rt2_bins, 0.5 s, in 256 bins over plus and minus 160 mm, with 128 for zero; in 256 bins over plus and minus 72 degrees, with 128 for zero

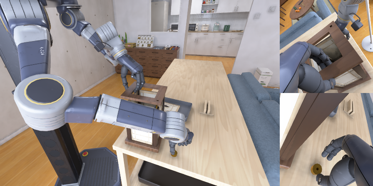R 535 -326 46, 0 0 -100, 64 77 0, 39, tips 15 20 124, 24 74 126, 6 74 126, -10 40 66, -21 39 60. L 376 -179 257, -8 -5 -100, -90 43 5, 24, tips 15 -26 125, 24 -65 125, 6 -65 125, -10 -43 56, -22 -41 51. Base. Camera 362 -698 512, 8 88 -47, 99 -11 -3

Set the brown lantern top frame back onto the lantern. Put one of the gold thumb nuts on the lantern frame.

0 128 128 128 128 128 128 153 128 128 128 128 128 128 128 128 128 128 128 128 128 128 128 128 128 125 129 126 126 230 128 128 128 128 128 128 128 128 128 128 128 128 128 128 128 128 128 128
